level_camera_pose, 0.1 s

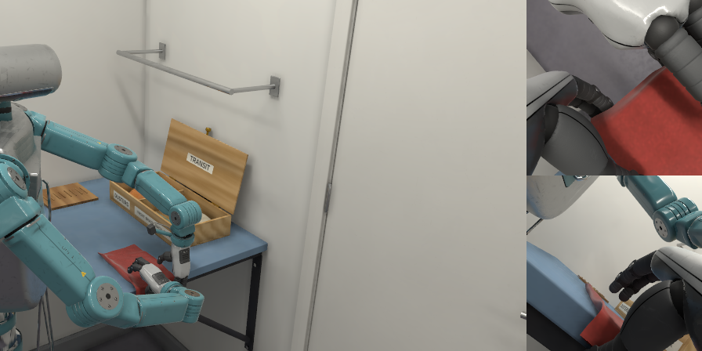R -272 870 1343, -52 64 57, -44 -77 47, 71, tips 15 4 124, 21 89 125, 4 90 125. L -204 872 1407, -47 72 51, -49 -69 53, 71, tips 15 -4 125, 21 -89 126, 4 -89 126. Base. Camera 1675, 3 36 93, 100 -9 0
R432717586448564557456423547071t500500500i500500500m500500500 L449718602453572551451431553071t500500500i500500500m500500500 B500500500

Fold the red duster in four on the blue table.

R432716585 L449717602
